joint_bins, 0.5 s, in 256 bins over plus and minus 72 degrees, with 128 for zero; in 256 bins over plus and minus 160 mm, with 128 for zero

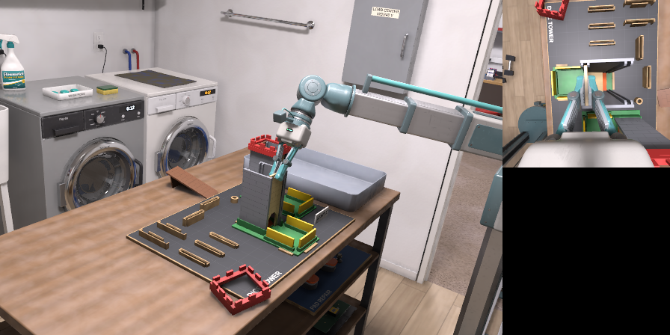R joints 61 97 115 118 28 -82 -61, 503 -599 174, 52 1 -85, 1 -100 0, 4. Torso joints 643. Base. Camera 1447 -46 609, -77 -52 -36, -59 80 10

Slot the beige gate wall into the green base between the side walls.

128 128 128 128 128 128 128 50 128 128 128 128
